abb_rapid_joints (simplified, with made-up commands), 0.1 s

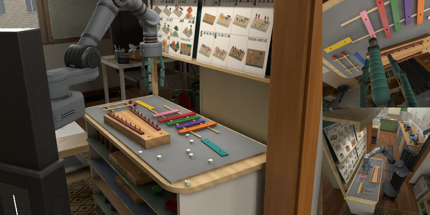R joints 15 -4 34 92 -17 63 -14, 600 -119 173, -1 0 -100, -24 -97 0, 79. Torso joints 764. Base. Camera -839 -883 586, 85 43 -31, 44 -90 -4
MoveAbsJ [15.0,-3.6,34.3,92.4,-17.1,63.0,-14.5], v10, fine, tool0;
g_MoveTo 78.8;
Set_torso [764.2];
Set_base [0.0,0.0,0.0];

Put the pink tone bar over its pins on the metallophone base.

MoveAbsJ [14.6,-1.3,42.5,88.9,-15.1,56.6,-6.4], v400, fine, tool0;
g_MoveTo 51.9;
